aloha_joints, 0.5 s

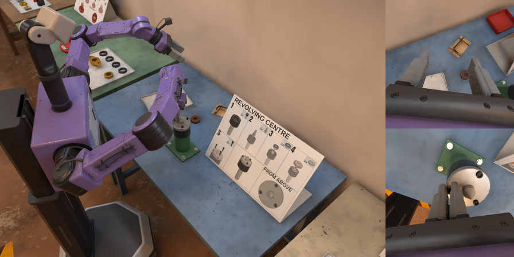R joints 122 9 71 91 95 92 -14, 438 51 977, 0 1 -100, 87 -49 0, 8. L joints 138 84 66 124 61 75 11, 529 315 1101, 75 -15 -65, -19 -98 0, 68. Torso joints 681. Base. Camera 281 -899 1883, 17 68 -71, 97 -25 -1
[2.416, 1.474, 1.146, 2.162, 1.066, 1.316, 0.195, 0.72, 2.128, 0.149, 1.241, 1.596, 1.650, 1.612, -0.243, 0.09, 0.681, 0.000, 0.000, 0.000]

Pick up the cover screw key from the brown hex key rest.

[2.416, 1.477, 1.146, 2.165, 1.065, 1.316, 0.195, 0.72, 2.154, 0.138, 1.215, 1.595, 1.686, 1.594, 1.061, 0.00, 0.682, 0.000, 0.000, 0.000]
